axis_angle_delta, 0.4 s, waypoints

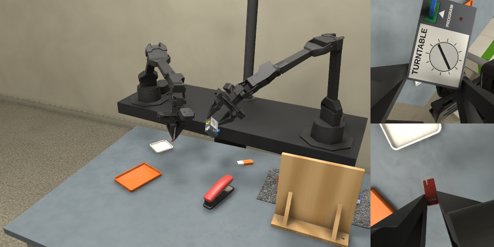R 452 -54 96, 18 -1 -98, -82 55 -15, 11. L 410 99 188, 41 -60 -69, 47 -51 72, 44. Camera 1488 631 773, -76 -47 -45, -51 86 -2

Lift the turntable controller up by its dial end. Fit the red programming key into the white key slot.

right position: 1.0 1.7 2.6; rotation: 0.69 -0.01 -0.72 17.0; gripper: 0.1
left position: 0.0 0.0 0.0; rotation: 0.47 0.69 0.55 0.1; gripper: 3.4
